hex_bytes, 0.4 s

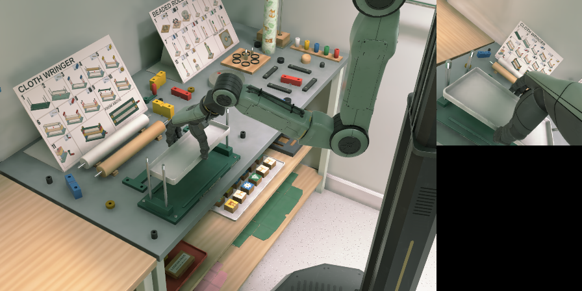R -89 977 1237, 1 100 0, -84 1 54, 96, tips 20 0 149, 27 114 150, 5 114 150, -16 114 145. Base. Camera 1119, 0 62 79, 100 0 0

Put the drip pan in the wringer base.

8017FBB198008008004C0800800800800800800800800800800800800800800800
